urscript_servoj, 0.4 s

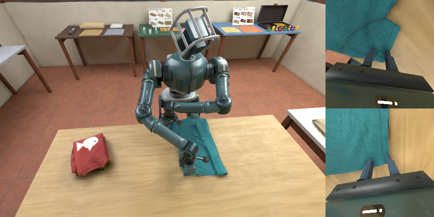R joints 79 17 -90 64 -98 82 -43, 565 -92 15, 1 1 -100, 100 1 1, 38. L joints 84 -13 -103 95 -97 79 134, 267 -144 14, 0 0 -100, 43 -90 0, 31. Torso joints 343. Base. Camera 908 -269 842, -71 9 -70, 12 99 1
servoj([1.3832, 0.2939, -1.5658, 1.1146, -1.7148, 1.4362, -0.7502]) # right
rq_move(168) # right
servoj([1.4596, -0.2306, -1.7948, 1.6498, -1.6950, 1.3873, 2.3457]) # left
rq_move(184) # left
set_torso([0.343])
set_base([0.000, 0.000, 0.0000])

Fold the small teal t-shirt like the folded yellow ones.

servoj([1.3788, 0.3038, -1.5695, 1.1397, -1.7166, 1.4371, -0.7351]) # right
rq_move(198) # right
servoj([1.4581, -0.2189, -1.8021, 1.6700, -1.7001, 1.3837, 2.3548]) # left
rq_move(204) # left
